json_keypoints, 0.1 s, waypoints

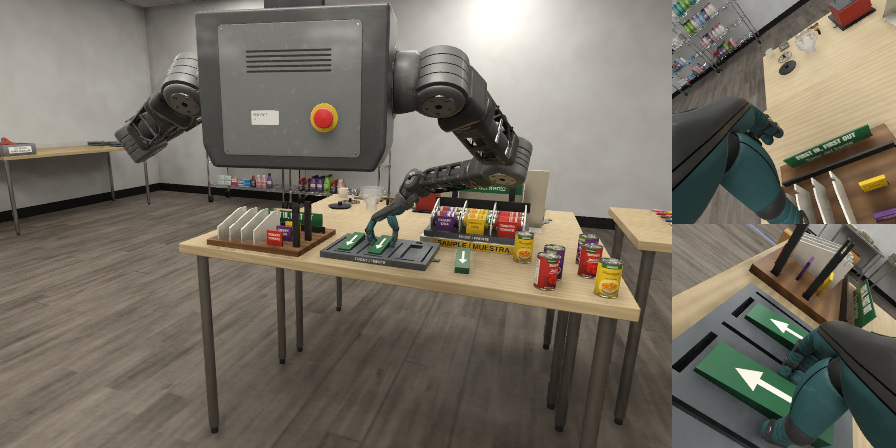R 540 -100 35, -1 0 -100, 15 99 0, 49, tips 15 15 124, 21 79 125, 4 79 125, -13 79 121. L 564 295 334, 0 0 -100, -100 0 0, 96, tips 15 12 123, 21 -106 124, 4 -106 125, -13 -107 122. Base. Camera -834 -244 431, 95 21 -24, 21 -98 0
{"right": {"points": [540.8, -99.9, 154.6, 534.8, -134.0, 34.6, 545.3, -65.6, 34.6], "thumb": [15.3, 14.6, 124.4], "index": [21.3, 78.8, 125.4], "middle": [4.1, 78.9, 125.0], "ring": [-12.6, 78.6, 121.4]}, "left": {"points": [563.6, 295.5, 453.9, 505.6, 295.5, 333.9, 621.6, 295.5, 333.9], "thumb": [15.0, 12.0, 123.1], "index": [21.1, -105.6, 124.2], "middle": [4.0, -106.2, 125.3], "ring": [-12.6, -106.9, 121.5]}, "base": [0.0, 0.0, 0.000]}

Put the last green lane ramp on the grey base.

{"right": {"points": [540.3, -100.2, 155.8, 534.2, -135.0, 35.8, 545.0, -65.1, 35.8], "thumb": [15.5, 14.1, 124.4], "index": [21.2, 79.0, 125.5], "middle": [4.1, 79.5, 125.0], "ring": [-12.6, 80.1, 121.4]}, "base": [-0.3, 0.0, 0.000]}
